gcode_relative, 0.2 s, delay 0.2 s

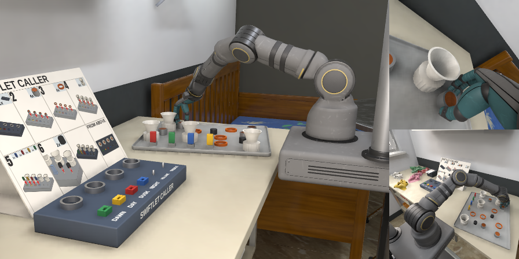R 599 -285 26, 0 0 -100, 86 -51 0, 31, tips 13 17 105, 20 59 106, 5 60 105. Base. Camera 67 1205 395, 30 -92 -24, -95 -31 1

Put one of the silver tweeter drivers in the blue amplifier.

G91 G1 X0.2 Y0.1 Z11.6 A0.0 B0.0 C0.0 S13.8
M100 (thumb) 0.9 9.4 -0.9
M100 (index) -0.8 -5.6 -0.9
M100 (middle) 0.0 1.1 -1.7
